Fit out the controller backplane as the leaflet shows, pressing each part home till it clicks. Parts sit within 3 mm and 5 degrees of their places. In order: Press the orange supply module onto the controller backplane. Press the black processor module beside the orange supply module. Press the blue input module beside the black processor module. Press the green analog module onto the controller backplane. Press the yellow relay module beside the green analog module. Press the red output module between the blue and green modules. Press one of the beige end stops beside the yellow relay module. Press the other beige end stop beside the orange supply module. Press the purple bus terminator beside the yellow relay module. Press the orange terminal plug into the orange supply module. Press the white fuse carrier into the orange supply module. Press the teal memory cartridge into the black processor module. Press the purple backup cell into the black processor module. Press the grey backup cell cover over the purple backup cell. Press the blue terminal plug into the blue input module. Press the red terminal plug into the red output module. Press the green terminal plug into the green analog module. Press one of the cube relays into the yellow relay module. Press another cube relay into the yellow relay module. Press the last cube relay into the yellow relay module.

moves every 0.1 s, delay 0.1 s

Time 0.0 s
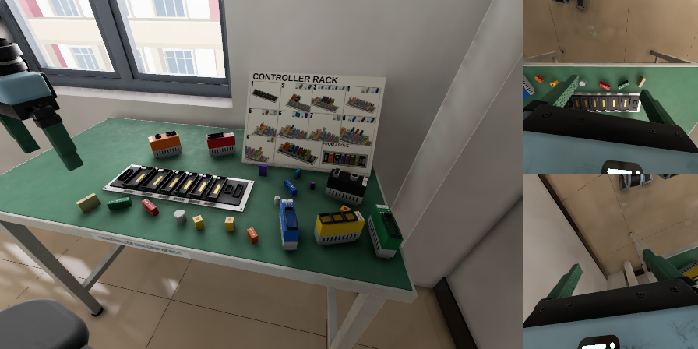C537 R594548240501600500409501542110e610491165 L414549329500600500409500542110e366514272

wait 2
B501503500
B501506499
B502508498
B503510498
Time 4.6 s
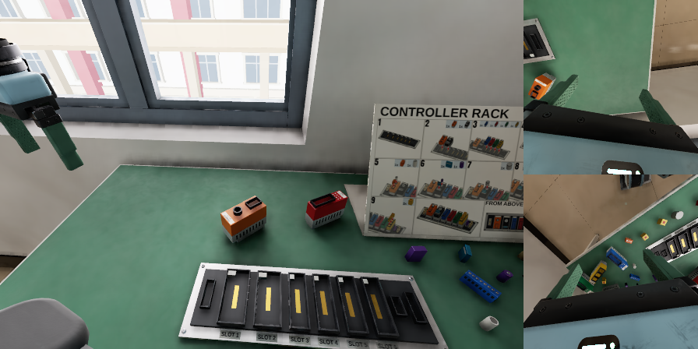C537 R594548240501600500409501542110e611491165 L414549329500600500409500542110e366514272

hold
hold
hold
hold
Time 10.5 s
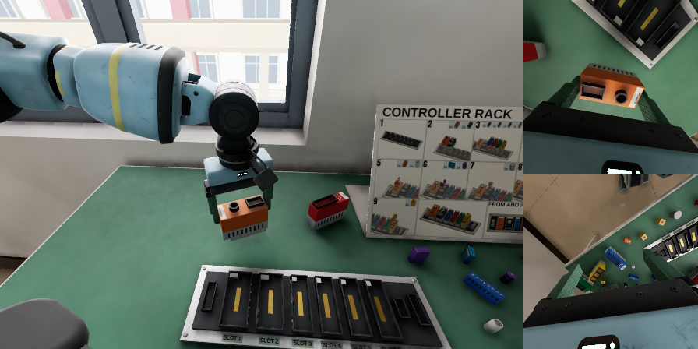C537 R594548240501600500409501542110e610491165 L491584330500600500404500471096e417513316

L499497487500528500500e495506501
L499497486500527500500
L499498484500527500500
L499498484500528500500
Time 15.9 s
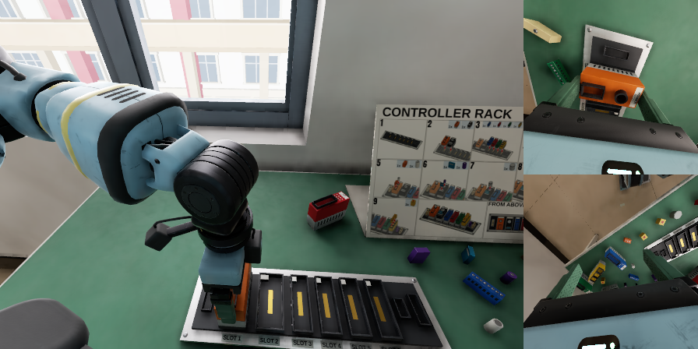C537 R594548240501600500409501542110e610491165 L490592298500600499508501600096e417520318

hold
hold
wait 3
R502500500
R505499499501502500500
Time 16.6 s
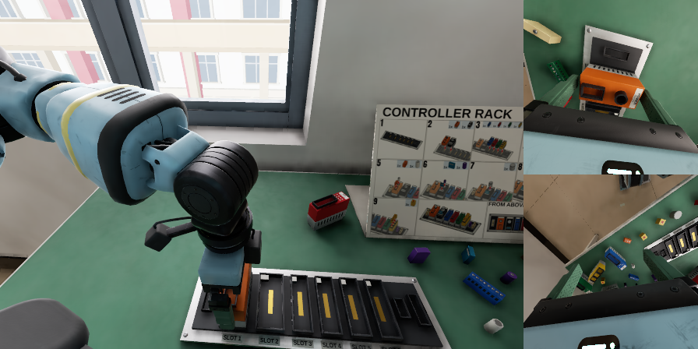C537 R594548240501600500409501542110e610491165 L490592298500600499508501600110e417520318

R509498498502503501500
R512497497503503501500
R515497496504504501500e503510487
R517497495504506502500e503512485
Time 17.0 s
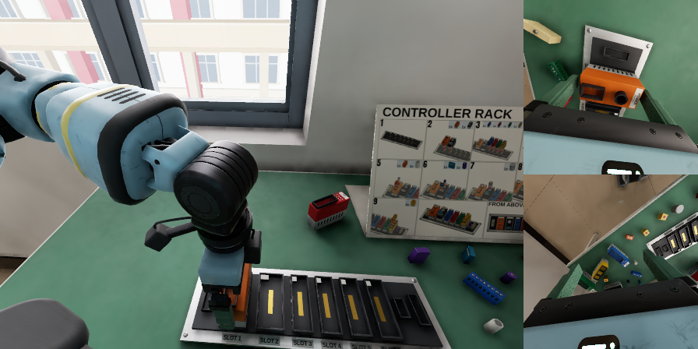C537 R599547239500600504411498546110e611494162 L490592298500600499508501600110e417520318

R520497495504506503500e505515485
R522499494505506503500e507520484
R524501493505506503500e508523484
R525503493505507504500
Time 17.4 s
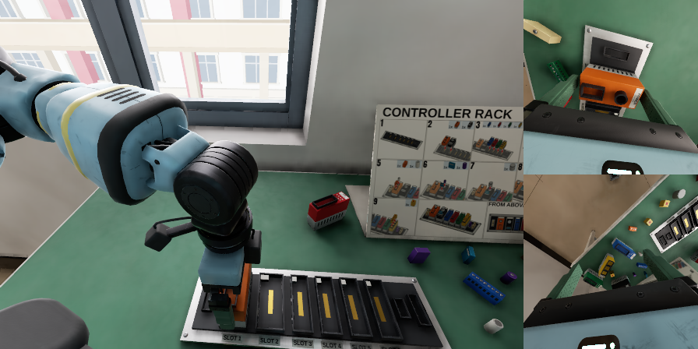C537 R608546237496599511416490553110e614501155 L490593298500600499508501600110e417520318

R525505493505507504500
R524507494505506505500
R523510496504505505500e511532493
R522514498504504505500e512535497
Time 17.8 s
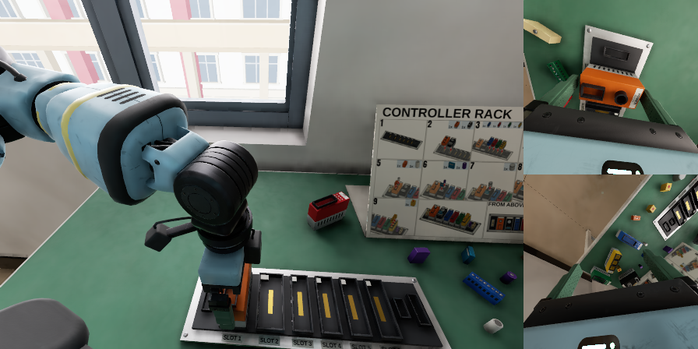C537 R618549234489597520423479560110e618514149 L490593298500600499508501600110e417520318

R520516502503503506500e512534501
R517518505502502506500e513535507
R514519509502501505500e513535511
R511520513501499505500e513532516
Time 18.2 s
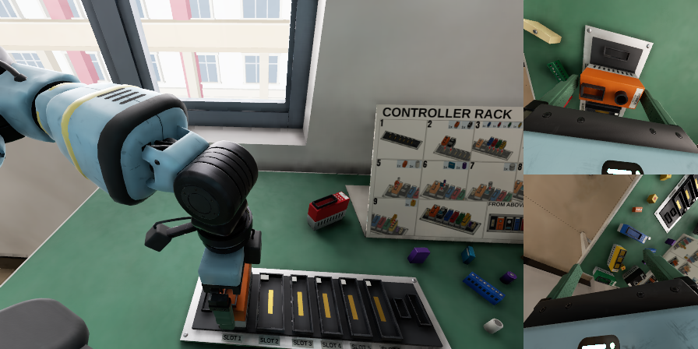C537 R627557236481595526428468561110e625533151 L490592298500600499508501600110e417520318

R508520516500498504500e514528522
R505518520499497503500e512527526
R502516523498495502500e512522530 Le500501500
R500514525498495501500e510518532 L500501500
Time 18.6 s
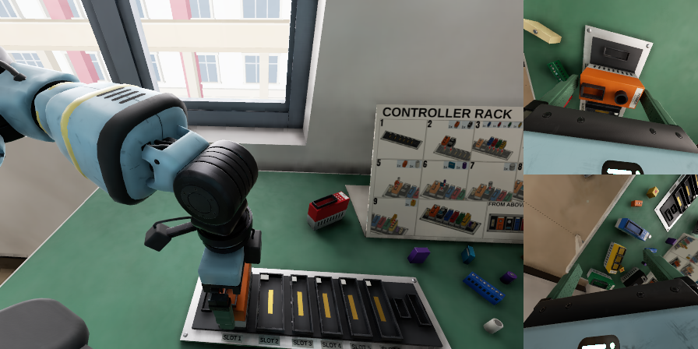C537 R630564243475594524427465559110e629542159 L490592298500600500508500600110e417520318

R498511528498494499500e509513534
R496510528496494498500e508507537
R496505528496494496500e506501537
R495502527496494495500e504498535
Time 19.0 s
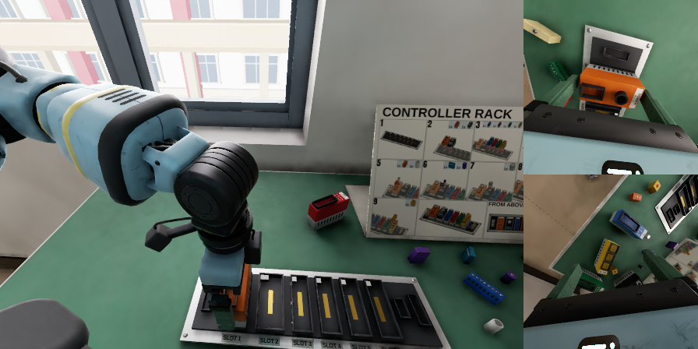C537 R629569255474595517421469554110e633548174 L490592298500600499508501600110e417520319

R494500525496494494500e502495531
R495498523496494494500e501492531
R496496521496495493500e500489529
R496494519496496492500e499488525
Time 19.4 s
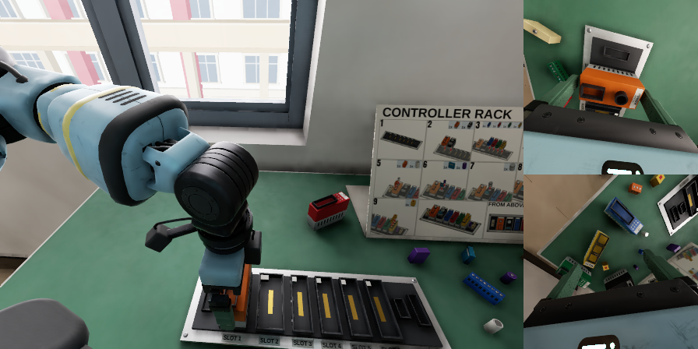C537 R627568266481598509415480548110e634546189 L490593298500600499508501600110e417520319

R497492517497496492500e498488523 Le500498500
R497492514497497493500e497489521
R498494512498497494500e497490518
R499495510498498494500e498490513
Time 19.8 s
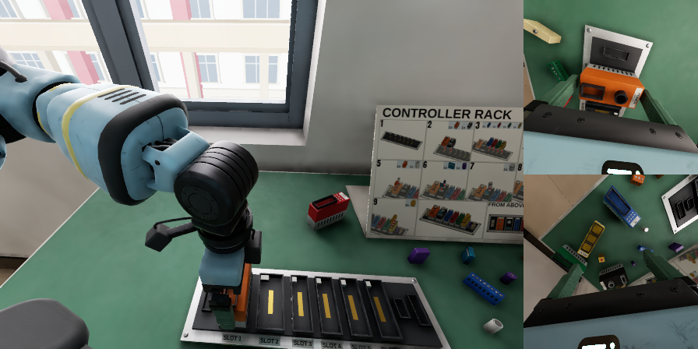C537 R626565273492600503411492544110e633541199 L490593298500600499508501600110e417520319

R499493508498499495500e497490511
R499494506498499496500e498494510
R500496504e498496505
R500499502500499499500e499497501
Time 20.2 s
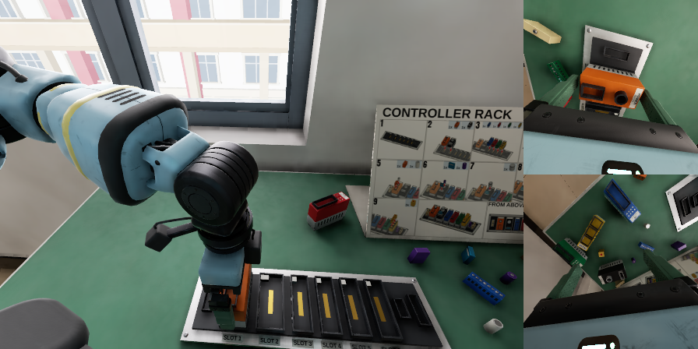C537 R625563276499600500409499542110e632537205 L490593298500600499508501600110e417520319

R500500500
hold
hold
R503495506e498493505 L500489500e500500499
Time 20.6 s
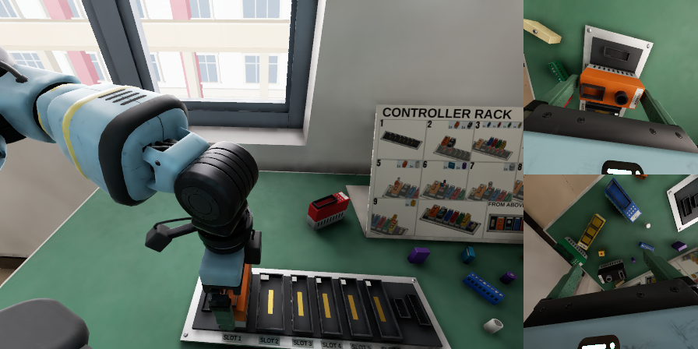C537 R625562276500600500409500541110e632536205 L490593298500600499508501600110e417520319

R506490510500502500500e496487509 L499478500e495490495
R506493510500511500500e496485506 L496473502e491485492
R505499508500520500500e497489504 L491473505e485489491
R505501507500525499500 L478481510e471500490
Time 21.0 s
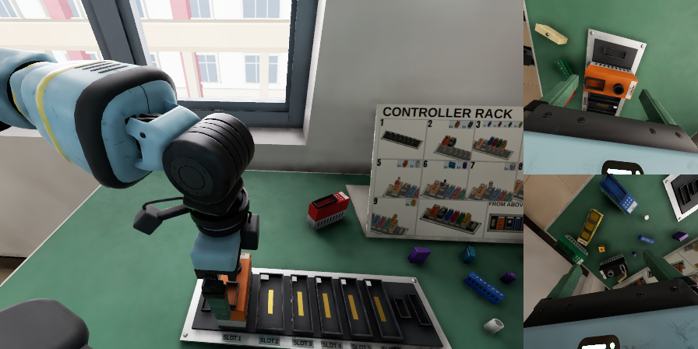C537 R627560280500600500414500552110e631532207 L488583298500600499508501600110e414517317

R504503506500527499500 L464491515e458509486
R504503507500528500500 L456495518e451513481
R504503507500528500500 L454496519501500500500e451518478
R505503507500528500500 L454495520e455522476
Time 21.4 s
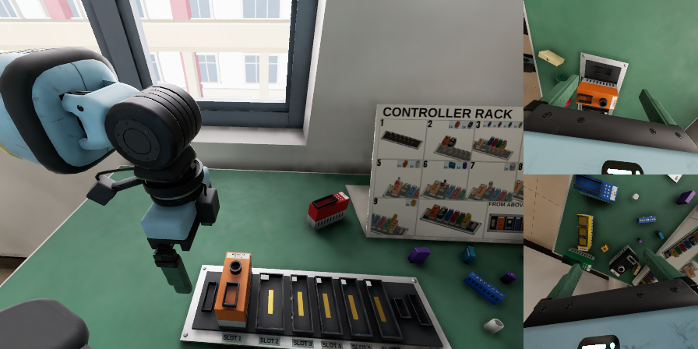C537 R630561283500600500443500582110e630530209 L472579305501600499508501600110e397519310

R505504507500528500500 L454495520
R505505508500529500500 L454496519
R505505509500528499500 L456496519
R506506509500528499500 L465496516
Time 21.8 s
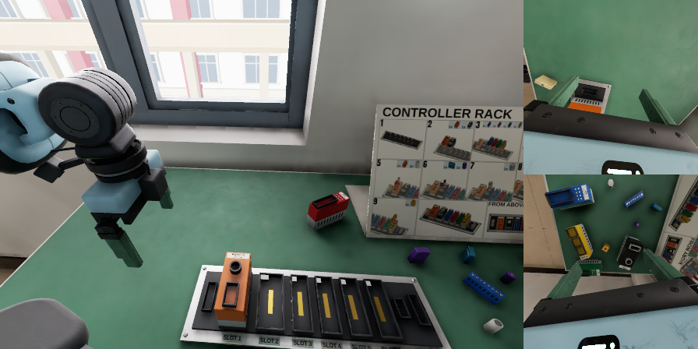C537 R632563287500600500483500599110e629530212 L452577314501600500508500600110e378529299

R507506509500528500500 L475497511
R506507509500528500500 L487499506
R506507510500528500500
R507507510500528500500
